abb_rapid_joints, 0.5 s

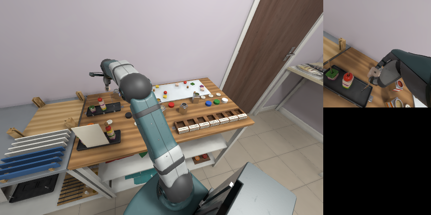R joints 8 36 70 34 25, 769 -70 1040, 12 24 -96, 89 -46 0, 15, tips 15 26 124, 15 67 125, 7 45 64. Torso joints 565. Base. Head -42 44. Camera 1 118 1521, 54 -48 -69, -67 -74 0
MoveAbsJ [7.9,36.2,70.0,34.2,25.0], vmax, fine, tool0;
g_MoveTo 14.7;
Set_thumb [15.3,26.0,124.0];
Set_index [15.1,66.6,125.4];
Set_middle [6.7,44.8,63.6];
Set_torso [564.8];
Set_base [0.0,0.0,0.0];
Set_head [-41.9,44.0];

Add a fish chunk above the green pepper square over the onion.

MoveAbsJ [-0.9,43.6,54.9,41.9,25.3], vmax, fine, tool0;
g_MoveTo 0.4;
Set_thumb [16.3,35.1,122.1];
Set_index [16.0,58.5,123.1];
Set_middle [6.8,44.8,63.5];
